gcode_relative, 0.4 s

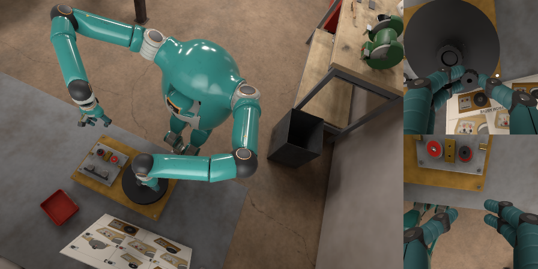R 407 -245 209, -1 0 -100, 33 -94 0, 36, tips 0 -27 146, 12 26 147, -12 26 147. L 494 89 206, 1 0 -100, 11 99 0, 15, tips 0 17 145, 12 -15 146, -12 -15 147. Base. Camera 623 271 1103, -43 -12 -89, -53 83 14

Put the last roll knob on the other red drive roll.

T1 G91 G1 X0.0 Y0.0 Z0.0 A0.0 B0.0 C0.0 S36.0
T2 G91 G1 X0.0 Y0.0 Z0.0 A0.0 B0.0 C0.0 S0.4
M100 (base) -5.7 -66.3 -1.3
